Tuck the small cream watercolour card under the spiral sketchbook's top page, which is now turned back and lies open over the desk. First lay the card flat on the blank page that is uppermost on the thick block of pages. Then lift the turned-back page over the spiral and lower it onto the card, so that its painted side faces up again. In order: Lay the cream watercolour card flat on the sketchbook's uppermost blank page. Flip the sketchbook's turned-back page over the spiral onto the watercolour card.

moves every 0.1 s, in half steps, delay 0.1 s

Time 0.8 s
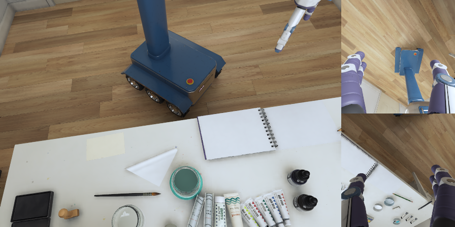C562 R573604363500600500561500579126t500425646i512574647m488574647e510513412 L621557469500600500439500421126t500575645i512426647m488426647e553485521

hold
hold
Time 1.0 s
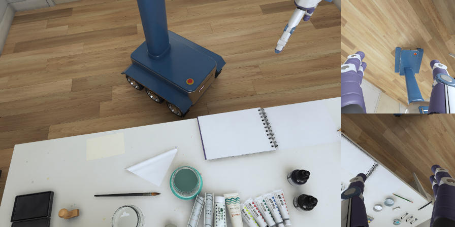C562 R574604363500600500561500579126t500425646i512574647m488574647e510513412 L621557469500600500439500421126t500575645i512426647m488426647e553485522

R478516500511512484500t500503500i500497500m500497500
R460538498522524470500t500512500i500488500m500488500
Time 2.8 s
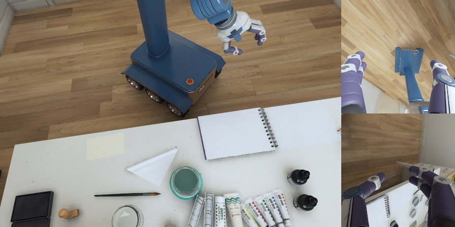C562 R551624372559579516579439512043t500467645i512527646m488527646e468513387 L621557469500600500439500421126t500575645i512426647m488426647e553485522

Rt500516497i500491498m500491498
Rt500497502i500507502m500507502
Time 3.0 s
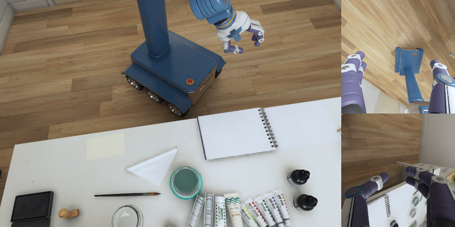C562 R551624372559579516579439511033t500473644i512523645m488523645e467513387 L621557469500600500439500421126t500575645i512426647m488426647e553485522

R492496500t500496501
hold
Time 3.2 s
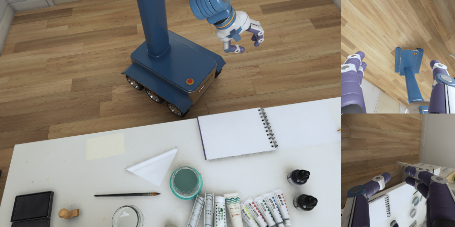C562 R550624372559579516579439511037t500472645i512526646m488526646e467513387 L621557469500600500439500421126t500575645i512426647m488426647e553485521

Ri500504500m500504500
hold
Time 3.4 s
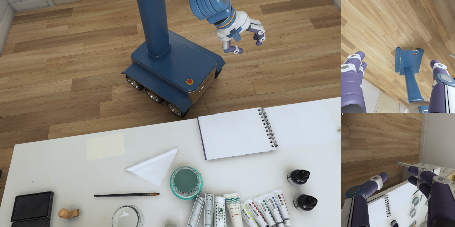C562 R550624372559579516579439512043t500469645i512530647m488530647e467513387 L621557469500600500439500421126t500575645i512426647m488426647e553485521

R489500496502504502500
R483510484501512504500
R471524472501524506500
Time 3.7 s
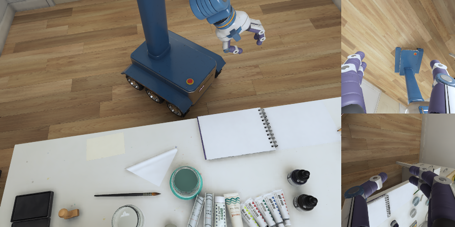C562 R550624371558580515579440509044t500469645i512530646m488530646e466514386 L621557469500600500439500421126t500575645i512426647m488426647e553485521

R455536457500536510500
R442546444498548512500
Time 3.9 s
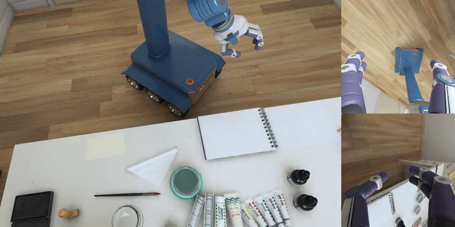C562 R547628368558581509581442501044t500469645i512530646m488530646e463517385 L621557469500600500439500421126t500575645i512426647m488426647e553485522

R429554435496562511500
R414560430497570514500
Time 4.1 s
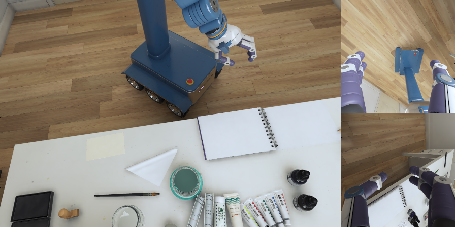C562 R543633362556583501582444489044t500469645i512530646m488530646e462519383 L621557469500600500439500421126t500575645i512426647m488426647e553485522

R394562426497576516500
R374564425493584515500
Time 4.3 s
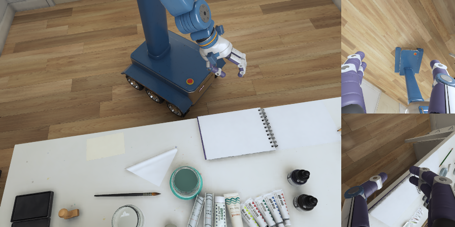C562 R532642353548586483578449463044t500469645i512530646m488530646e455526379 L621557469500600500439500421126t500575645i512426647m488426647e553485522

R361558430489588512500
R347550440484590511500
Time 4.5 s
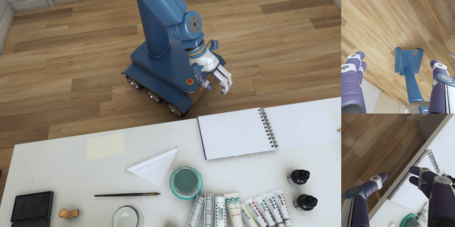C562 R519650344536587467565451441044t500469645i512530646m488530646e449533377 L621557469500600500439500421126t500575645i512426647m488426647e553485522

R335540449478592508500
R328528462473590505500
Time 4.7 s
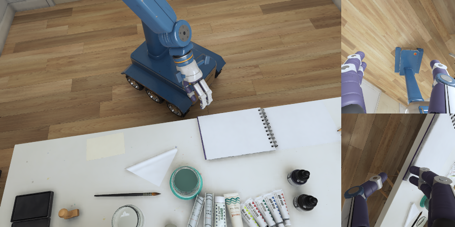C562 R507655339524587456550450429044t500469645i512530646m488530646e446536377 L621557469500600500439500421126t500575645i512426647m488426647e553485522

R327514476467584504500
R331502487464578505500
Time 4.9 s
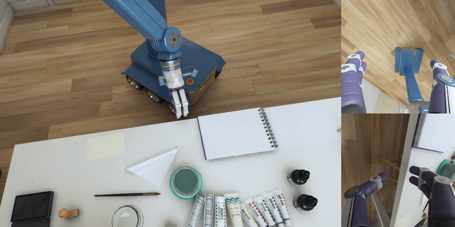C562 R485659334501580440518441421044t500469645i512530646m488530646e435546377 L621557469500600500439500421126t500575645i512426647m488426647e553485522

R343490498462570505500
R360480507463560503500
